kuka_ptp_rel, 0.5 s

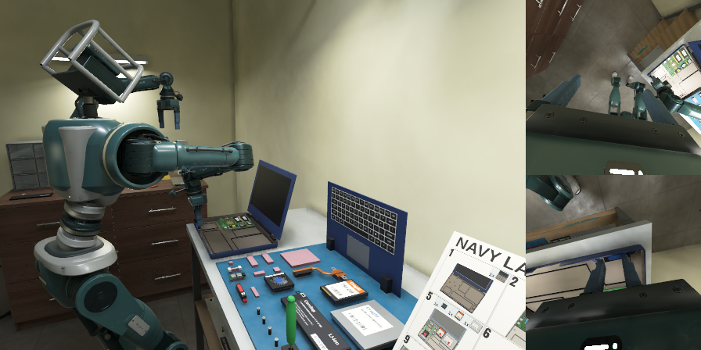R joints 85 19 -108 107 -105 76 -59, 385 -38 32, 8 -5 -99, 49 87 -1, 30. L joints 141 37 -124 80 -52 99 -146, 472 250 406, 0 0 -100, 0 -100 0, 110. Torso joints 407. Base. Camera -380 -999 490, 76 62 -21, 63 -78 -1

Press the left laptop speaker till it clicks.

R: PTP_REL {A1 -1.26, A2 -0.84, A3 -1.89, A4 -2.20, A5 -1.12, A6 -2.16, A7 -0.51}
L: PTP_REL {A1 -0.48, A2 -0.37, A3 -0.03, A4 -0.90, A5 -0.01, A6 0.11, A7 -0.50}
SET_torso({t1 -1.0})
